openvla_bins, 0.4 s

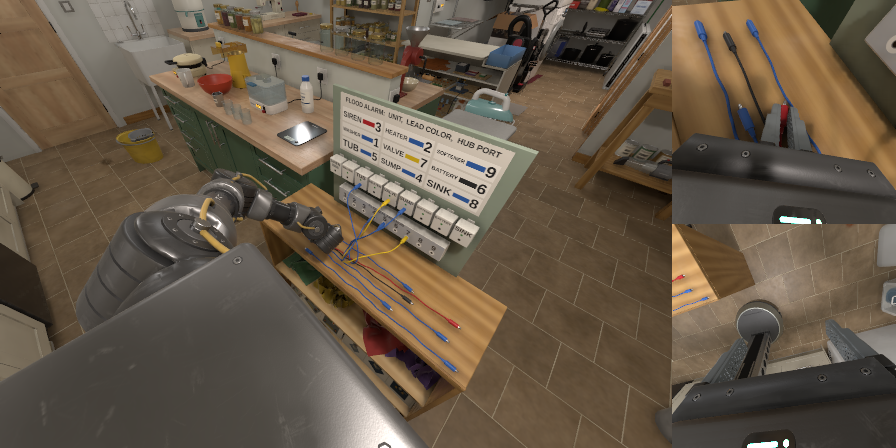R 510 306 129, 0 68 73, 67 54 -51, 110. L -50 21 975, -13 -12 99, 99 -12 11, 11. Base. Head 48 47. Camera 745, 0 -68 -73

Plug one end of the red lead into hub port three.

128 128 128 128 128 128 255 129 119 105 119 152 130 13 128 128 128 128 128
